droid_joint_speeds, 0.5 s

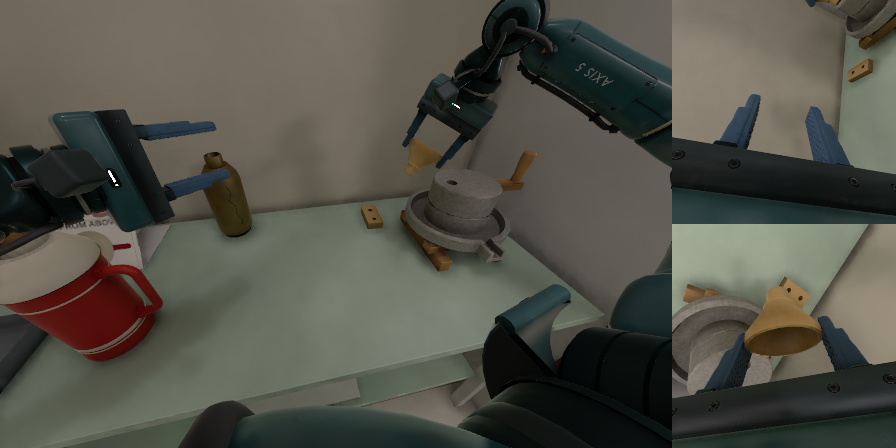R joints 133 76 -103 105 -82 92 -93, 446 -388 1095, 41 6 -91, 77 52 37, 70. L joints 90 51 -74 128 -126 24 -37, 440 -5 1152, 48 -87 -8, -17 0 -99, 50. Torso joints 318. Base. Head -24 38. Camera 108 -36 1259, 72 -32 -62, -41 -91 0

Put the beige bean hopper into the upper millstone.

[0.01, 0.08, -0.24, -0.05, -0.84, 0.18, -0.49, 0.45, -0.01, 0.00, 0.00, 0.00, -0.01, 0.00, 0.00, 0.55, 0.001, 0.000, 0.000, 0.000, 0.00, 0.00]
